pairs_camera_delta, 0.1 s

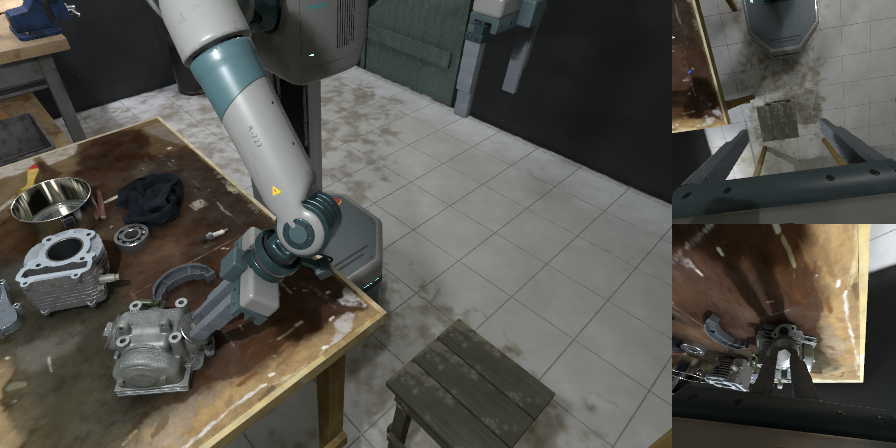R -206 153 666, -67 60 45, 13 68 -72, 21. L 255 -215 729, -1 74 67, 76 -43 49, 128. Camera 633, 1 -75 -67

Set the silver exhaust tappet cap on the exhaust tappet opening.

R: position x=+1 y=+0 z=-1 rotation rx=-0.4 ry=+0.3 rz=-0.4 grip=+12 | L: position x=+0 y=+0 z=+0 rotation rx=-0.1 ry=+0.0 rz=+0.0
